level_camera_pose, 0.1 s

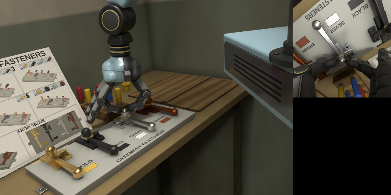R -107 341 804, -7 100 -1, -98 -7 -21, 23, tips 0 -25 158, 30 105 172, 0 21 160, -30 109 170. Base. Camera 401, -4 35 93, 99 11 0
R473585451493600499402493479023t500500500i500500500m500500500r500500500 B500500500

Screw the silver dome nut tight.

R473585451494600497409493459024i500513491r500510492
